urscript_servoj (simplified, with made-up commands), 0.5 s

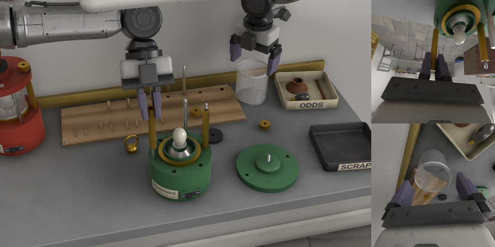R joints 37 39 -81 84 50 -62 -79, 418 -241 102, 0 0 -100, -76 -65 0, 94. L joints 31 27 -90 111 63 -88 -95, 164 55 193, -52 1 -86, -1 -100 0, 13. Torso joints 644. Base. Camera -558 140 786, 74 -16 -65, -21 -98 0
right: servoj([0.6410, 0.6789, -1.4186, 1.4583, 0.8658, -1.0747, -1.3772])
right: rq_move(0)
left: servoj([0.5473, 0.4661, -1.5739, 1.9347, 1.0916, -1.5286, -1.6643])
left: rq_move(220)
set_torso([0.644])
set_base([0.000, 0.000, 0.0000])

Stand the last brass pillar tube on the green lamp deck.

left: servoj([0.5423, 0.4635, -1.5782, 1.9180, 1.0824, -1.5175, -1.6745])
left: rq_move(231)
set_base([0.000, 0.000, -0.0003])
